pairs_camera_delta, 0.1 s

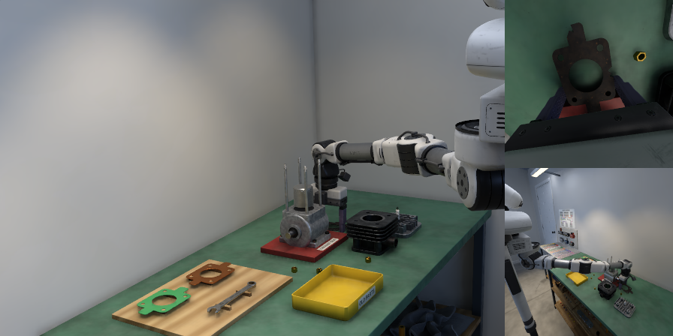R 221 171 1966, 5 97 25, 83 10 -55, 86. Base. Camera 680, -6 -97 -25

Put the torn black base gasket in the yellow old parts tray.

position x=+1 y=-5 z=-1 grip=-6 | base forward=+0 left=+0 turn_left=+0.0
